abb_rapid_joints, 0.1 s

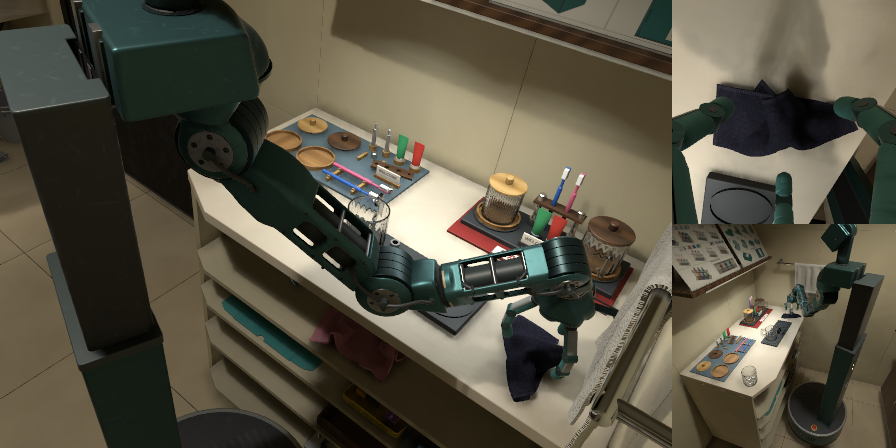R joints 40 42 76 27 -88 141, 537 -312 61, 0 0 -100, -100 -10 0, 104, tips 0 -60 152, 53 30 153, -52 30 152. Torso joints 642. Base. Camera -155 -635 821, 44 64 -63, 86 -51 8
MoveAbsJ [39.5,42.3,76.4,27.2,-88.3,141.5], vmax, fine, tool0;
g_MoveTo 104.3;
Set_thumb [0.0,-60.2,152.2];
Set_index [52.5,30.3,152.6];
Set_middle [-52.4,30.3,152.4];
Set_torso [641.8];
Set_base [0.0,0.0,0.0];

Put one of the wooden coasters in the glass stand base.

MoveAbsJ [39.5,44.3,78.5,27.2,-92.1,143.4], vmax, fine, tool0;
g_MoveTo 104.4;
Set_thumb [0.0,-61.2,152.6];
Set_index [52.5,30.1,152.7];
Set_middle [-52.4,30.1,152.5];
